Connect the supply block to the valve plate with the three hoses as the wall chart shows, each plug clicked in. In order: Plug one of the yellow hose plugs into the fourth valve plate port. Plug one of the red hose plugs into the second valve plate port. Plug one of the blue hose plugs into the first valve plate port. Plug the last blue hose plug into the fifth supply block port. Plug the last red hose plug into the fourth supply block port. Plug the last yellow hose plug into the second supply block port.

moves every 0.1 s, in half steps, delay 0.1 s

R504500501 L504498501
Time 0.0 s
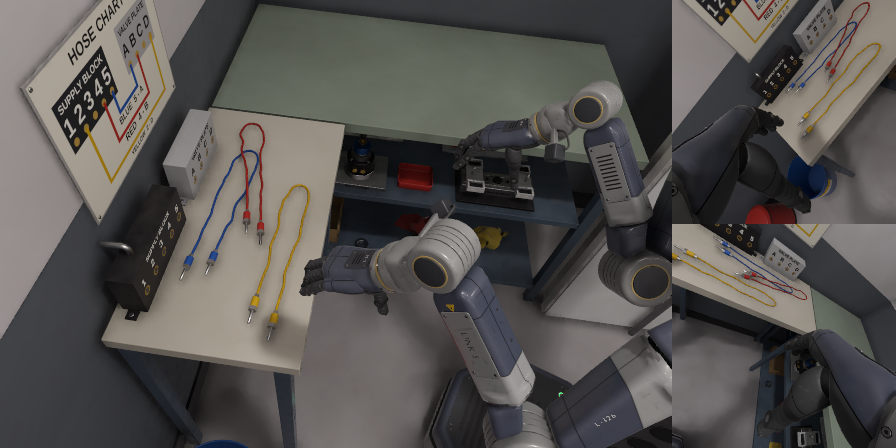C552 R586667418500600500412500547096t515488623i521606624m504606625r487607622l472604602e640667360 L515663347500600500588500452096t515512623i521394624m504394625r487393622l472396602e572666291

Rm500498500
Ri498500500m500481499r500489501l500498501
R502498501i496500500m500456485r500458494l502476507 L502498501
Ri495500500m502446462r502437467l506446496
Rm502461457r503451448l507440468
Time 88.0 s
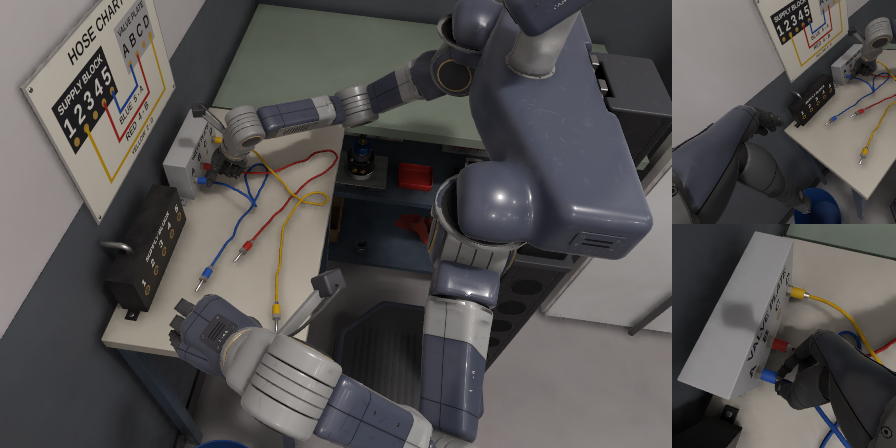C552 R438713450447579469513544589000t512539623i516556625m507544565r490541557l479541552e524679482 L476644320501596528584514447096t515512623i521394624m504394625r487393622l472396602e540660282

Rm500501498r499501499l500501499
hold
R484500505
R506498502r500502499
R516498502
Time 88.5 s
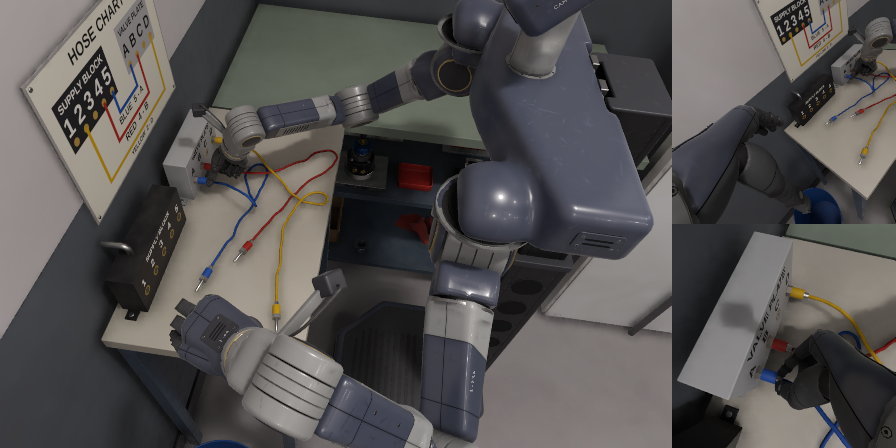C552 R438713450446578469513544589000t512539623i516556625m507545563r490542556l478542551e525681482 L475644320501596528584514447096t515512623i521394624m504394625r487393622l472396602e540660282

hold
R510498500
hold
hold
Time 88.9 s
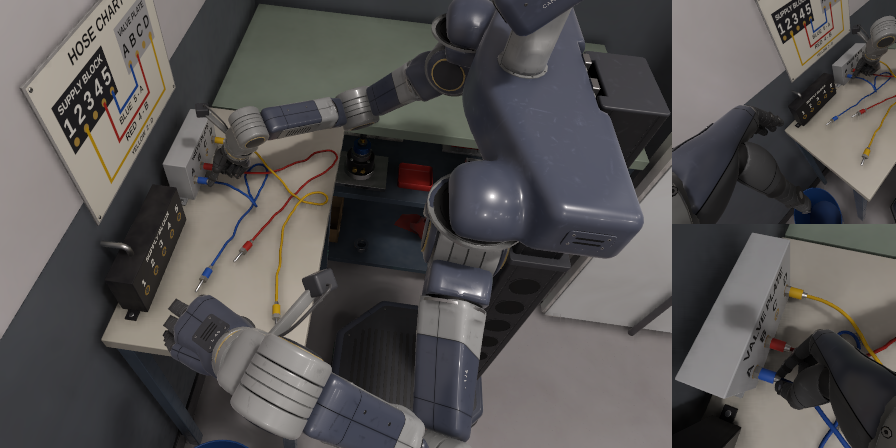C552 R439713450445578469512544589000t512540623i516556625m507545563r490543556l478542551e526682483 L474644320502596527584514447096t515512623i521394624m504394625r487393622l472396602e540660282

hold
hold
hold
Rt507533482i507466480m500500501r500500501l500500501
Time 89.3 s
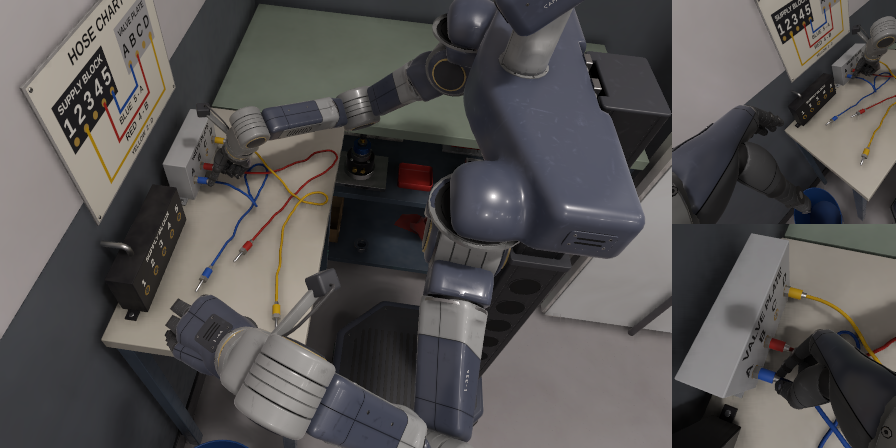C552 R439713450445578469512544589000t512540623i516556625m507545563r490543556l478542551e527682483 L474644320502596528584514447096t515512623i521394624m504394625r487393622l472396602e540660282

R507498500t505517493i503481491m500500503r500499502l501499503
Rt503498500i500500499m500497507r500498505l501498507
Rt502491501i498507500m500497509r500498508l500498504
R503498502t500491501i495508500m500499507l500499502
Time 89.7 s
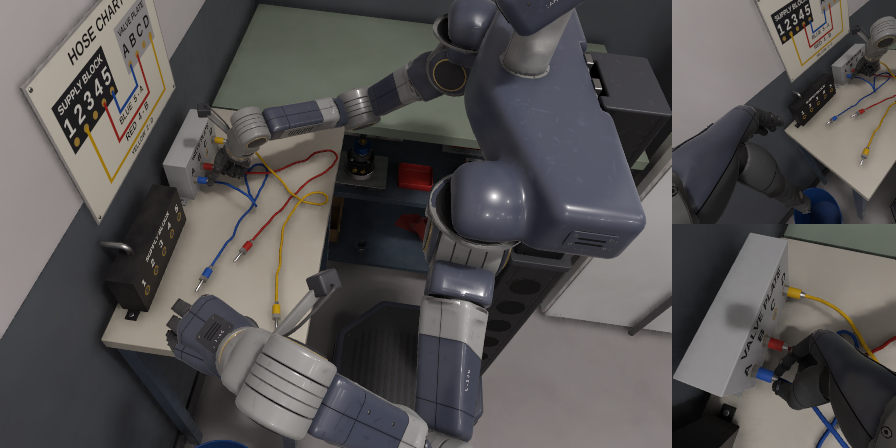C552 R440713450445578469512544589000t515536624i518558625m507542570r490541561l478540556e527682483 L475644320501596528584514447096t515512623i521394624m504394625r487393622l472396602e540660282

Rt500492500i496507500m499501504r500499505l500500502
Rt500497500i498502500r500500502
Rr500500501
R503496502t500501500i500499500l501500501
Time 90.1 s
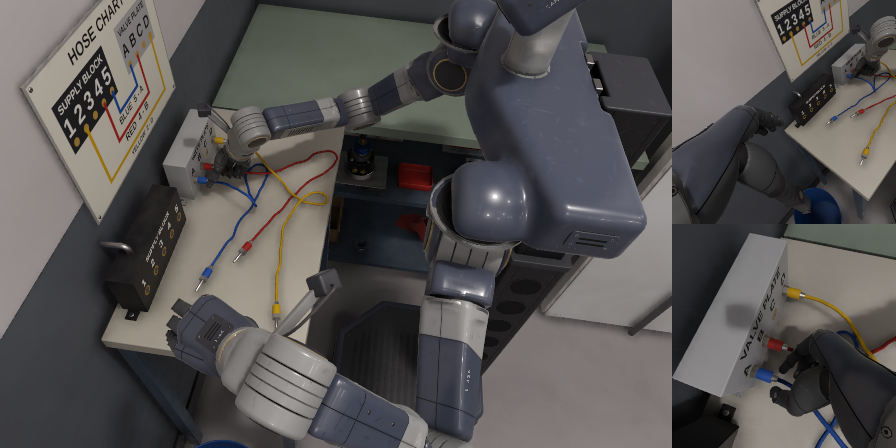C552 R440713450445578469512544589010t515529624i515564625m506543574r490540566l478540558e527682483 L475644320502596528584514447096t515512623i521394624m504394625r487393622l472396602e540660282

R506492502
R510478500l500500501
R513460499
R516450495502496501500e489484509
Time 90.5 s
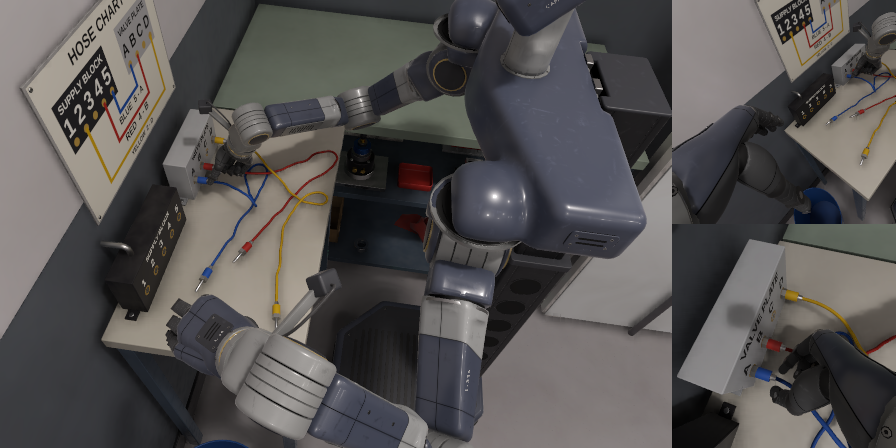C552 R441708450445578469512544589009t515530624i515564625m506543574r490540566l478539559e526681483 L475644320502596528584514447096t515512623i521394624m504394625r487393622l472396602e540660282

R517454487504488501500e486482509
R512468479506480499500
R508484471508472499500
R507494466512468501500
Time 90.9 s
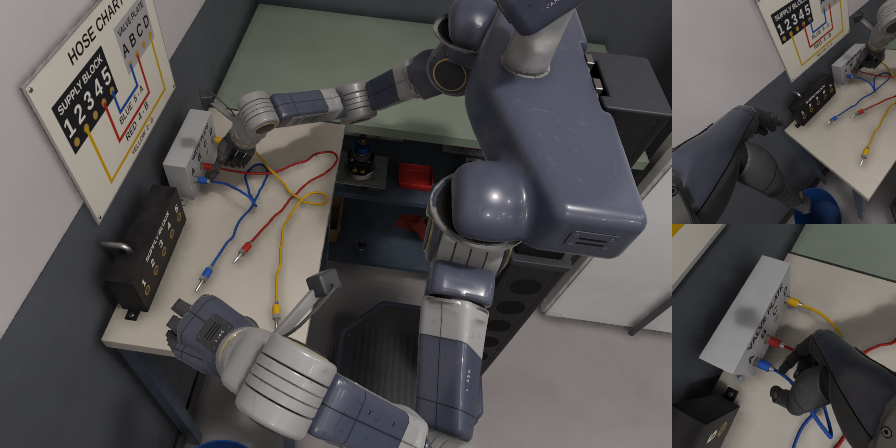C552 R444701445450579465499539592009t515530624i515564625m506543574r490540566l478539559e524678485 L475644320501596528584514447096t515512623i521394624m504394625r487393622l472396602e540660282

R506498465510466503500
R504500464510466503500
R506500465510466503500e494490508
R506498465509466504500
